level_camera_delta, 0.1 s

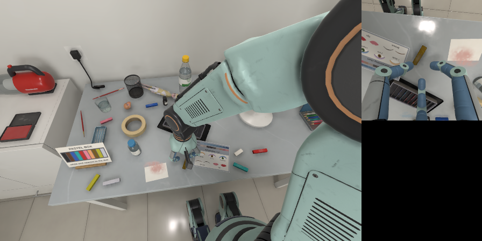R 10 576 235, 2 100 -2, -95 3 31, 41, tips 0 -28 146, 25 14 147, -25 14 146. Base. Head -10 56. Camera 635, 0 83 56, 100 0 0

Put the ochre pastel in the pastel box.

R506529495499499498501t500500500i500500500m500500500 B500500500
